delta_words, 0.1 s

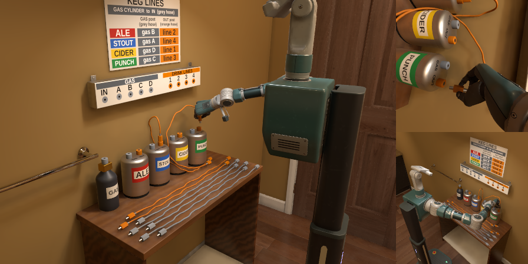R 12 471 1643, -17 63 76, -97 0 -22, 5, tips 13 33 124, 16 59 124, 7 46 63, -10 43 56, -22 42 51. Base. Camera 727, 0 32 95, 100 -1 0

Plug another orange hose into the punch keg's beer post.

R left 1 down 2 away 1 tipaway 0 close 5t509520493i502483494m500500499r499500499l500500499 B500500500
